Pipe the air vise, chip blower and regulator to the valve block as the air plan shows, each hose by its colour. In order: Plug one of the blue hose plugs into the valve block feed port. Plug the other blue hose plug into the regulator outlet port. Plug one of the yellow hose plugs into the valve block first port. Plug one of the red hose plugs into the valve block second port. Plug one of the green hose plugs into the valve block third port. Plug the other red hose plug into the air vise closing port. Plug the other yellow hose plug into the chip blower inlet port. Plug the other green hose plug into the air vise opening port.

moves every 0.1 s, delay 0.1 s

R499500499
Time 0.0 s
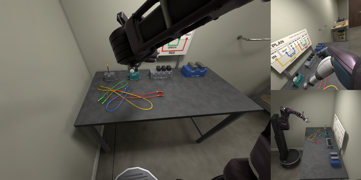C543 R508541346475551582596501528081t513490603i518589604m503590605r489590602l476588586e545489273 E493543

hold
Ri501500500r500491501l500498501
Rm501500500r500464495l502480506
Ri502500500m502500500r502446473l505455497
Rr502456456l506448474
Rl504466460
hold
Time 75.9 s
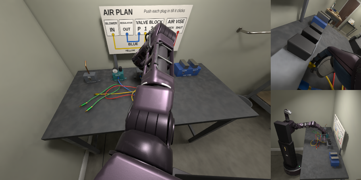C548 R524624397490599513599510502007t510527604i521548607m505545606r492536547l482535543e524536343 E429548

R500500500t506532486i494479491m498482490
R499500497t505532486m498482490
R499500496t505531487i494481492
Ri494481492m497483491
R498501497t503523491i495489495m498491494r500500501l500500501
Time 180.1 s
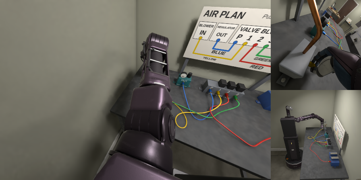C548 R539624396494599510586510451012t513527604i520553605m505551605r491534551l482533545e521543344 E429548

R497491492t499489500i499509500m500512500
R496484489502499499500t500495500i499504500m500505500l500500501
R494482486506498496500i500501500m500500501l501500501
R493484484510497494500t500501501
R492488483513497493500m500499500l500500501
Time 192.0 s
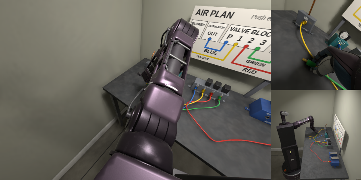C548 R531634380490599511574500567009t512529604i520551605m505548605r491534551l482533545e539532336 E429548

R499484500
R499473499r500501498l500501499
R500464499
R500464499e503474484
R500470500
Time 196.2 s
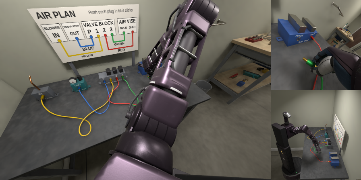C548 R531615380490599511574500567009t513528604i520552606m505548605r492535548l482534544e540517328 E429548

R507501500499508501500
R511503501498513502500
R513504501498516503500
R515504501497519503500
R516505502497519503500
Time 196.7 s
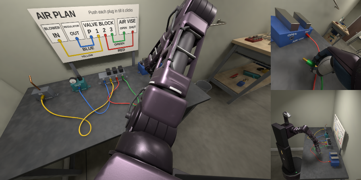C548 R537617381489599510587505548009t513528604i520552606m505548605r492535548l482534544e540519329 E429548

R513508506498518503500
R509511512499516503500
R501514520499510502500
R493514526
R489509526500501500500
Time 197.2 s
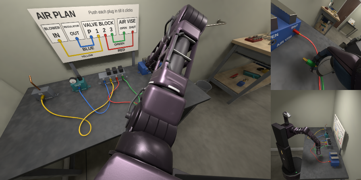C548 R540623389486599510596511528009t513528604i520552606m505548605r492535548l482534544e538528334 E429548

R490503521
R494500512
hold
hold
hold
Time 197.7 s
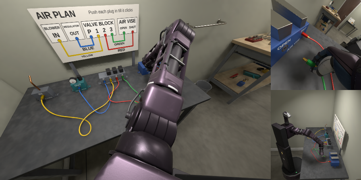C548 R537624395486599510596510527009t513528604i520552606m505548605r492535548l482534544e537532337 E429548

hold
hold
hold
R497499507500498500500
R494499515500497500500
R492499520500496500500
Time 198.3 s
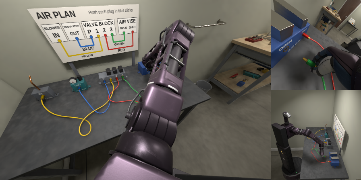C548 R536624398486599510595510529009t513528604i520552606m505548605r492535548l482534544e537534338 E429548

R492499520501496500500
R492499519501496500500
R493499516501497500500
R495499511
R497499506
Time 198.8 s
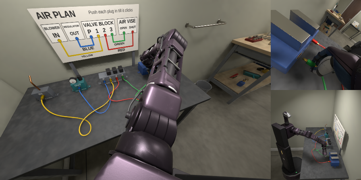C548 R533624407486598509593510534009t513528604i520552606m505548605r492535548l482534544e535541340 E429548

R498499505
R497499504
R497500504
R498499504
hold
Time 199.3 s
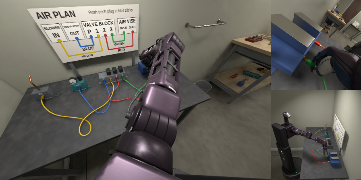C548 R532624409486598510594510534009t513528604i520552606m505548605r492535548l482534544e535543341 E429548

hold
R498500501
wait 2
R499500499
R500500497
R501501497
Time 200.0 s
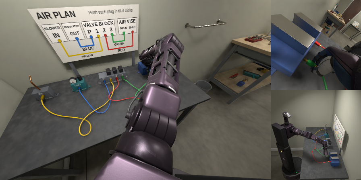C548 R532624409486598510594510534009t513528604i520552606m505548605r492535548l482534544e535543341 E429548

hold
R500500499
R499500501
R498500502
R498500502
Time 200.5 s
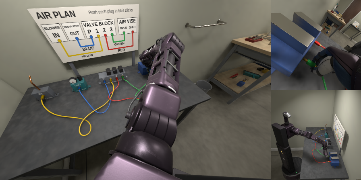C548 R533625409486598510594510534009t513528604i520551606m505548605r492535548l482534544e534544341 E429548

hold
hold
hold
hold
R498499501
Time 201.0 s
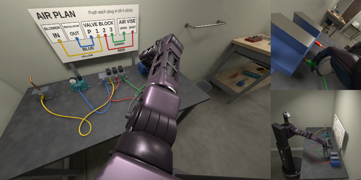C548 R532625410486598510594510534009t512528604i520551606m505548605r492535548l482534544e534544341 E429548

hold
hold
R499499499
R500499497
R499498496
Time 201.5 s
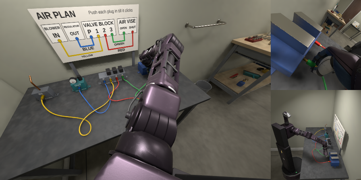C548 R533625409485598510593510534009t513528604i520552606m505548605r492535548l482534544e535543341 E429548

R499497497
R498496498
R498496499
hold
R498498501
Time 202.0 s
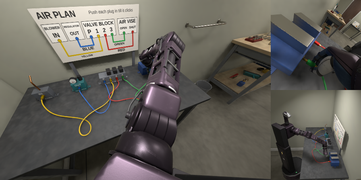C548 R532624409486598510593510534009t513528604i520552606m505548605r492535548l482534544e535542341 E429548

R498499502
hold
R498499500
R499499500
hold
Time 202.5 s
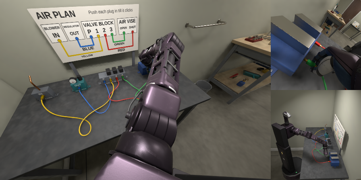C548 R532623410486598510594510534009t513528604i520552606m505548605r492535548l482534544e534543341 E429548

hold
hold
R498499500t502521492i499488496m500492496r500501499l500501499
R497499502
R497500504
R496500505r500501499
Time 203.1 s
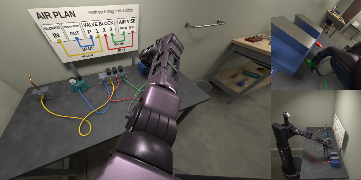C548 R531623410486599510594510534008t513528604i521551606m506547604r492536547l482535543e534544342 E429548

R495500506
R495500506
R495500506
hold
hold
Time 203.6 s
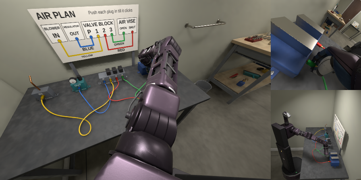C548 R531624412486599509594510534008t512528604i521551606m506548605r492536547l482535543e533547342 E429548

R494499504t503526489i497485495m499489495
R493499506t506536480i496479491m498484491
R491499508t506538478i495478490m498483490
R490500510t506538477m498482489
R490500511i499477489
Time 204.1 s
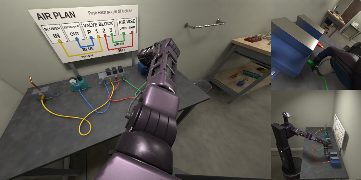C548 R530624413487599509594510533007t511530604i520552606m505548605r492536547l482535543e532549344 E429548

R490500511
hold
hold
hold
R495497503t508535479i495477490m500481489
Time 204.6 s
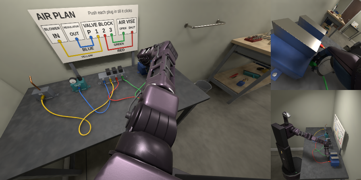C548 R529624414487599509594510533007t510531604i521552606m504549605r492536547l482535543e531551344 E429548

R498496501t507532482i496479491m500482490
R500496498t506530484i496480492m500484491
R500496495t506529485i496481492m501484492
R500496494t506528487i498481493m501485493
R500497494t505527487i495482493m501486493
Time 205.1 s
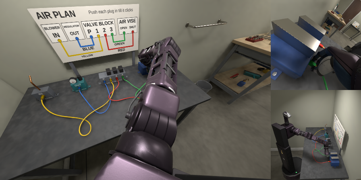C548 R531624412486598510594510534008t512530604i520553606m502548605r492536547l482535543e533546341 E429548

R500497494t503519492i498488495m502491495r500499501l500500501
Rt500502498i498499498m499503498r500498505l501498504
R500497495t499490500i500506499m501510499r500497506l500499505
R501495493t499487500i499507499m501511499r500499507l501498506
R503488490t499487501i499507500m501510501
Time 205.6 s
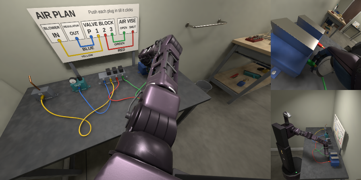C548 R531623411486598510593510534021t513524604i521558605m505557605r492534553l482534547e534544341 E429548

R505480487502499501500t500494501i499503500m500504501
R509471478507499503500r500500501l500500501
R514465467512499505500t500501500i500499500e519446472
R517460459515499506500e521443463
R518460456515498507500e522449458
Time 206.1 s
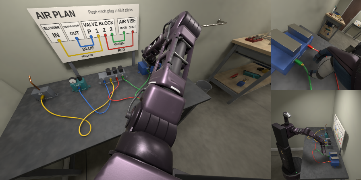C548 R536608399480595524592510537030t512518605i520560605m505561606r492534555l482533550e541522330 E429548

R517463458514498507500e524459455
R514468462513498507500t500494500i500506500m500506500e529472455
R511475470511499506500t500490500i500510500m500510500
R507482479508499504500
R503490489
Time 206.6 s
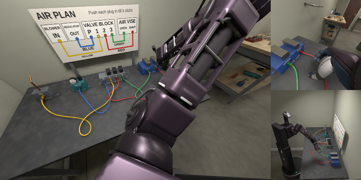C548 R543594383469585543590511542046t512511605i520568605m505569606r492534555l482533550e554508309 E429548

Ri500502500
R499499500500500500500
R499500500
hold
hold
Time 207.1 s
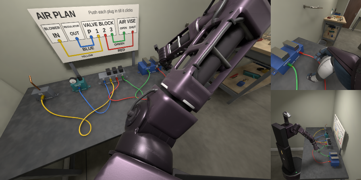C548 R543593382469584544590511542049t512508605i520570605m505571606r492534555l482533550e555508308 E429548

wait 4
R498499499
hold
hold
R499499500
hold
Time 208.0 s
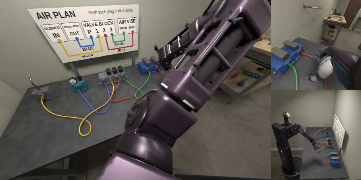C548 R543593382469584544590511542049t512508605i520570605m505571606r492534555l482533550e555508308 E429548

hold
hold
hold
hold
hold
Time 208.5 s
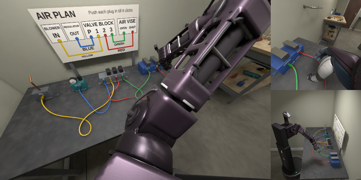C548 R543592383469584544590511542049t512508605i520570605m505571606r492534555l482533550e554508308 E429548

done
